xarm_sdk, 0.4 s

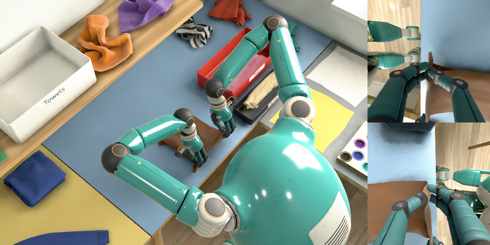R 325 -162 71, -25 0 -97, -97 2 25, 0, tips 0 -5 146, 12 5 147, -12 4 148. L 328 7 70, -24 0 -97, 97 -1 -24, 0, tips 0 5 144, 12 -7 146, -12 -8 146. Base. Camera -255 687 1614, 39 -42 -82, -76 -64 -4
right.set_servo_cartesian([325.3, -161.6, 71.2, 165.8, -0.4, -91.1])
right.set_gripper_position(0)
right.move_thumb(0.0, -5.0, 146.1)
right.move_index(11.5, 4.7, 146.8)
right.move_middle(-11.5, 4.4, 147.9)
left.set_servo_cartesian([328.5, 6.9, 70.3, -166.0, 0.2, 89.3])
left.set_gripper_position(0)
left.move_thumb(0.0, 5.0, 143.5)
left.move_index(11.5, -7.3, 145.5)
left.move_middle(-11.5, -8.0, 146.4)
base.move(0.0, 0.0, 0.0)

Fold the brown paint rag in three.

right.set_servo_cartesian([316.1, -161.6, 55.5, 162.5, -0.1, -91.2])
right.set_gripper_position(3)
right.move_thumb(0.0, 8.3, 139.6)
right.move_index(11.5, -5.2, 142.5)
right.move_middle(-11.5, -7.3, 142.2)
left.set_servo_cartesian([319.4, 7.5, 53.7, -163.4, 0.0, 89.3])
left.set_gripper_position(3)
left.move_thumb(0.0, -1.1, 140.5)
left.move_index(11.5, -0.8, 142.8)
left.move_middle(-11.5, -1.2, 143.5)
base.move(-0.1, 0.1, 0.0)
